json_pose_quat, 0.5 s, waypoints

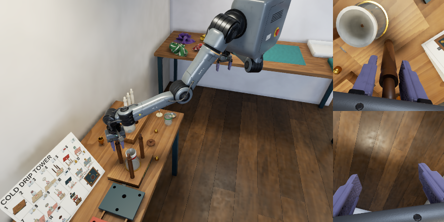R 329 -380 910, 0 0 -100, 58 82 0, 94. L 304 725 882, 0 0 -100, 42 91 0, 38. Base. Camera -439 1129 1763, 54 -57 -62, -73 -68 -1
{"right": {"position": [0.329, -0.380, 0.910], "rotation": [0.001, -0.302, -0.953, -0.002], "gripper": 0.094}, "left": {"position": [0.304, 0.725, 0.882], "rotation": [0.001, -0.216, -0.976, 0.001], "gripper": 0.038}, "base": [0.000, 0.000, 0.000]}

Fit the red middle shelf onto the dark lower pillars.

{"right": {"position": [0.330, -0.379, 0.910]}, "left": {"position": [0.304, 0.724, 0.951], "gripper": 0.072}}
